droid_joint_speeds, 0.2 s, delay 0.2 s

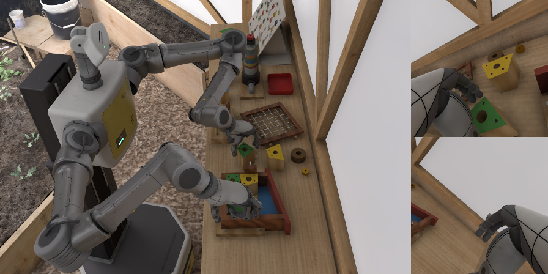R joints 65 85 -32 111 93 -80 24, 612 -384 341, 0 0 -100, 94 34 0, 66, tips 12 10 134, 25 92 135, 7 92 135, -11 43 71. L joints 83 45 -89 132 61 -108 149, 543 119 71, 0 0 -100, -71 -71 0, 75, tips 11 -5 134, 25 -97 136, 7 -97 136, -11 -44 71. Torso joints 647. Base. Camera 779 -1052 1268, -23 69 -69, 97 25 -7

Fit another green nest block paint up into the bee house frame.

[0.00, 0.00, 0.00, 0.00, 0.00, 0.00, 0.00, 0.37, 0.000, 0.000, 0.000, 0.000, 0.000, 0.000, 0.000, 0.000, 0.000, 0.000, 0.000, 0.000, 0.00, 0.00, 0.00, 0.00, 0.00, 0.00, 0.00, 0.36, 0.003, -0.012, 0.000, 0.000, 0.010, 0.000, 0.000, 0.019, 0.000, 0.000, 0.000, 0.000, 0.000, 0.000, 0.000, 0.00]
